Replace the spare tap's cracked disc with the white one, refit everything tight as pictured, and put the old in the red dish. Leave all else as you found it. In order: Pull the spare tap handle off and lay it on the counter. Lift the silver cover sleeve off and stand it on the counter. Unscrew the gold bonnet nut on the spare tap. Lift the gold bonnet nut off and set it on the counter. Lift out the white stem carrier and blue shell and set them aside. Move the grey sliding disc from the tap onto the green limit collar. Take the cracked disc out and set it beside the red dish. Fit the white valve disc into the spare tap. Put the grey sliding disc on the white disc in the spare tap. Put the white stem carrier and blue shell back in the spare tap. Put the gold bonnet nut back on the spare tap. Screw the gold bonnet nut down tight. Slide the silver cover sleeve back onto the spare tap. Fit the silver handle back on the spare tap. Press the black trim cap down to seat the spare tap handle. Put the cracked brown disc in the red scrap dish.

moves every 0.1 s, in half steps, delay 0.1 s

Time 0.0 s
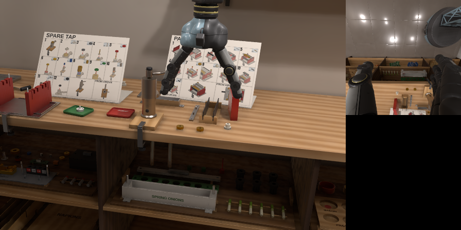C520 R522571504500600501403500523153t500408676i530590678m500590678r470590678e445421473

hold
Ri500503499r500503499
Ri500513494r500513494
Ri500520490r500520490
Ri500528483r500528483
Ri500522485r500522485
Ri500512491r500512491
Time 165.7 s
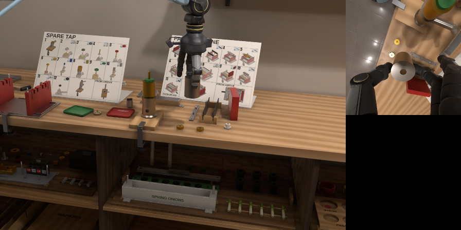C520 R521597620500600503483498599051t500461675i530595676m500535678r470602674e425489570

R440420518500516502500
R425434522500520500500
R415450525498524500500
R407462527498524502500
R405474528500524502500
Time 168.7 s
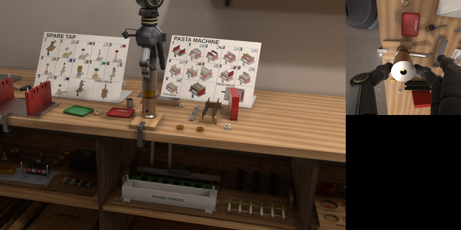C520 R481597632500600502520498598050t500462675i530595676m500536678r470601674e397470575

R500532500
R502528500
R500520500
R500516500
R500514500
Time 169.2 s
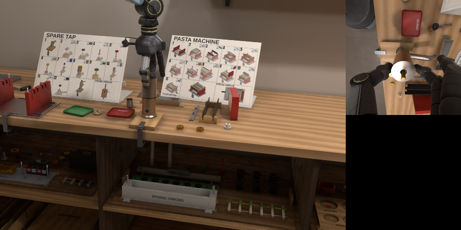C520 R481604631500600502520498598050t500462675i530595676m500536678r470601674e399473577

R500514500
R500518500
R500520502
R498518502
R498512502
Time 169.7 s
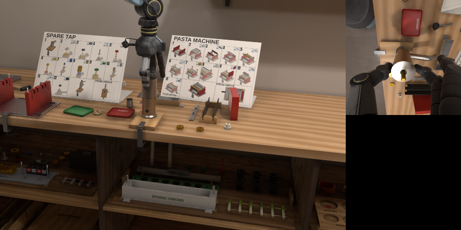C520 R481605631501600502520497598050t500462675i530595676m500535677r470601674e399473577

R500504502
R500502502
R500500502
hold
hold
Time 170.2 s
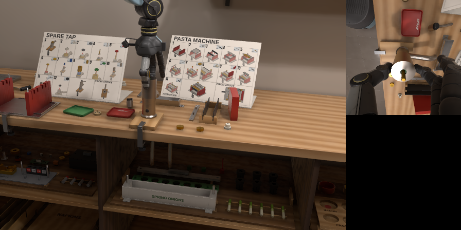C520 R481605631500600502520498598050t500462675i530595676m500535677r470601674e399473577

R500500502498498500500t500517496m500474492r500499500
Rt500501500m500499500r500499500
Rt500499500m500500501r500501500
R500500500500502500500m500501500
Rt500500499
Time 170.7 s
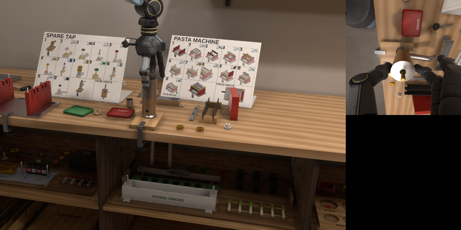C520 R481605632500600502520498598055t500459675i530595676m500537678r470602674e399473577

R500498500m500501500r500499500
R500490500t500496500i500502499m500505500r500501499
R500476500t500494501i500515492m500508500r500510494
R498452500t500493501i500517491m500506500r500517488
R498432502500498500500t500497501i500516490m500503500r500516488
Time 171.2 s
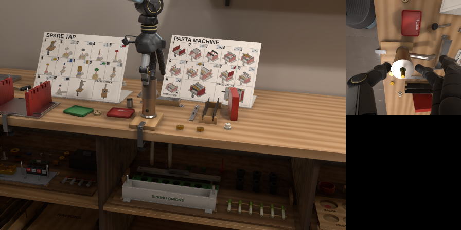C520 R481602632500600502521498598065t500455675i530603672m500543678r470608670e398472577

R490430515500488500500i500515489r500510492
R481444530500478500500t500501500i500513490r500509493
R466468553498462500500i500509493r500506495
R454488572498446500500i500505496r500505496
R449502581500436502500r500505496e496514524
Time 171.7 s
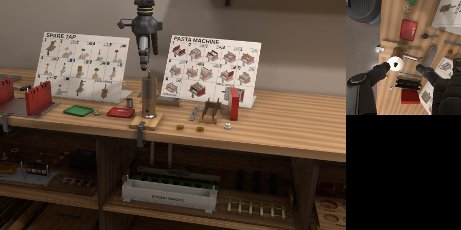C520 R476588640501600502499498600068t500453676i530622659m500544678r470620661e394467573

R449508581500434502500
R454518574500434500500i500501499
R459528566502434500500r500502498
R466540555502434500500
R471550547502434500500
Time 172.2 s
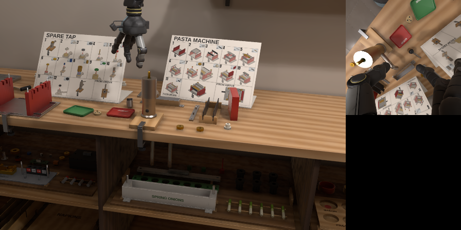C520 R463592659499600502441498581068t500453676i530624657m500544678r470623659e395472580

R476562536500432500500
R483572528500432500500
R490584517502434500500
R495592510502436500500
R498588502502442500500
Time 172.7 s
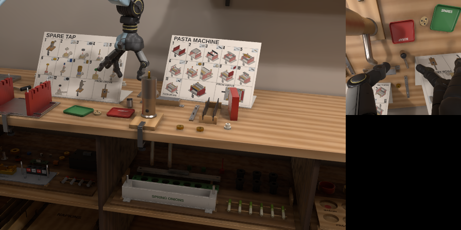C520 R458611667498600500405498530068t500453676i530624657m500544678r470623659e402481585

R498576500500452500500
R500554500500468500500
R500532500502484500500
R500514500502494500500
hold
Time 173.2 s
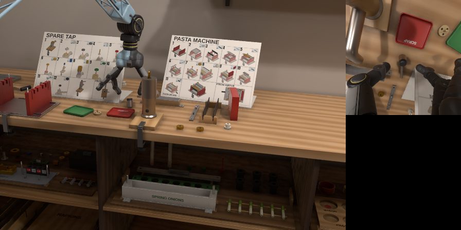C520 R458626667497600500400497499068t500453676i530624657m500544678r470623659e410490587

hold
hold
hold
R500502500t500504500m500497500r500502498
R500508500t500505500m500495500
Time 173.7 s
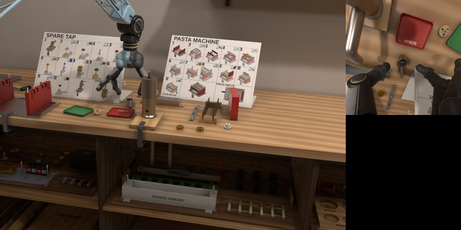C520 R458627667497600500400497498068t500453676i530624657m500544678r470623659e410490587

R500514500500498500500t500505500
R500518500t500505500m500495500
R500522500t500505500m500495500
R500524500t500505500m500495500
R500526500500498500500t500505500m500495500e499514512
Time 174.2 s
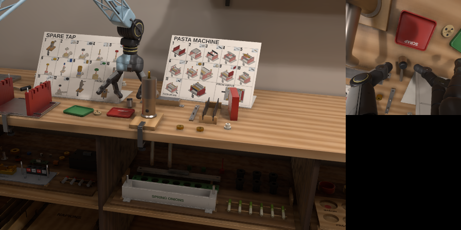C520 R458631667497600500400497497054t500460676i530624657m500537678r470622659e411493588

R500526500t500505500m500495500
R498524500500498500500t500505500m500495500
R500520500t500505500m500495500
R502514500t500505500m500495500
R500508500t500505500m500495500
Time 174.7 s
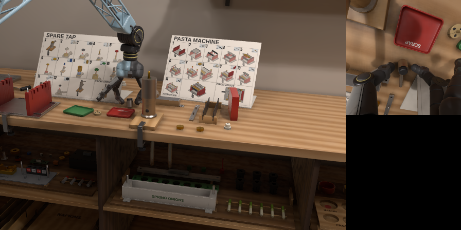C520 R458638667497600500400497496040t500467676i530624657m500530678r470622659e412496591

Rt500505500m500495500
Rt500505500m500495500
Rt500505500m500495500
R500500500t500505500m500495500
Rt500502500m500495500
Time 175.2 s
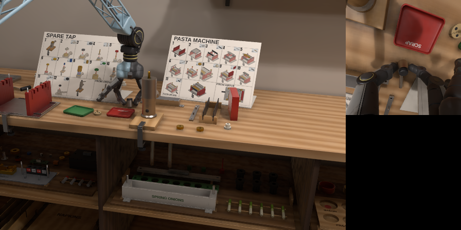C520 R458638667497600500400497496026t500473676i530624657m500523678r470622659e412497591

Rt500506498i500499501m500490497r500502498
Rt500519492i500495504m500472487r500499501
Rt500531485i500493506m500456474r500495504
Rt500533484i500492506m500453471r500492506
Rt500533484i500492506m500453471r500491507
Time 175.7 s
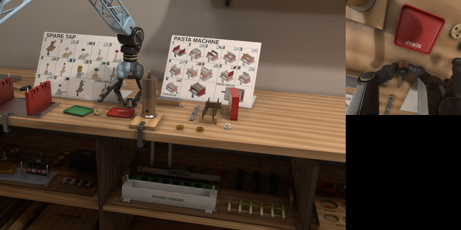C520 R458638667497600500400497496021t500476675i530621660m500520677r470620661e412497591

Ri500492506r500492506
R500498500t500532485i500492505r500492505
R500488500i500492505r500494504
R500472500500504500500i500492505r500495503
R502448496504522500500i500492505r500494503
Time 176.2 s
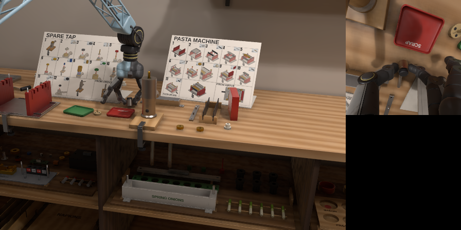C520 R458638667497600500400497496020t500477675i530608669m500520677r470607670e412496591

R503430492508540501500i500492504r500496502
R510414481510556501500i500491504r500496502
R517410468510564499500i500493503r500495502
R527410455512566499500
R532416443512568497500
